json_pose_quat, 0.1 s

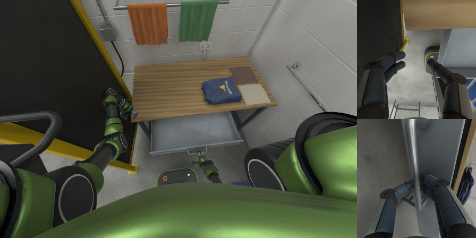R 297 -213 717, 81 -1 -59, 59 0 81, 0, tips 0 -2 142, 12 -1 144, -12 0 143. L 591 300 938, -12 7 -99, -15 -99 -6, 45, tips 0 32 146, 12 -31 147, -12 -31 146. Base. Head -8 62. Camera 98 -8 1749, 46 -7 -88, -14 -99 0
{"right": {"position": [0.297, -0.213, 0.717], "rotation": [0.322, 0.633, 0.627, 0.319], "gripper": 0.000, "thumb": [0.000, -0.002, 0.142], "index": [0.012, -0.001, 0.144], "middle": [-0.012, 0.000, 0.143]}, "left": {"position": [0.591, 0.300, 0.938], "rotation": [0.033, -0.995, 0.073, 0.062], "gripper": 0.045, "thumb": [0.000, 0.032, 0.146], "index": [0.012, -0.031, 0.147], "middle": [-0.012, -0.031, 0.146]}, "base": [0.000, 0.000, 0.000], "head": [-0.138, 1.083]}

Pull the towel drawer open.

{"right": {"position": [0.286, -0.214, 0.717], "rotation": [0.319, 0.634, 0.629, 0.317], "thumb": [0.000, 0.021, 0.126], "index": [0.012, -0.019, 0.132], "middle": [-0.012, -0.015, 0.134]}, "left": {"position": [0.591, 0.300, 0.939], "rotation": [0.033, -0.995, 0.073, 0.061], "thumb": [0.000, 0.032, 0.145], "middle": [-0.012, -0.030, 0.146]}}
